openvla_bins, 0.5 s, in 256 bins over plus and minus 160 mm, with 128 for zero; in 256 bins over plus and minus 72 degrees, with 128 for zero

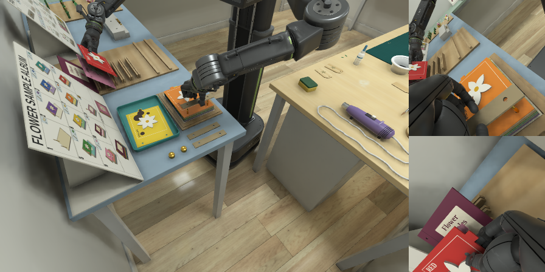R -461 -340 894, 44 72 -53, -67 66 35, 0, tips 13 36 104, 20 44 105, 6 44 105, -8 35 47, -18 35 43. L -26 -116 748, 0 64 77, 55 64 -53, 10, tips 15 -23 91, 15 -53 92, 6 -38 54, -9 -35 49, -18 -34 44. Base. Camera 1368, 1 -64 -77

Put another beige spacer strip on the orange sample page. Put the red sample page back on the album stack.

128 128 128 128 128 128 0 128 128 128 128 128 128 128 128 128 128 128 128 128 128 128 127 135 135 132 129 128 0 128 128 128 128 128 128 128 128 128 128 128 128 128 128 128 128 128 128
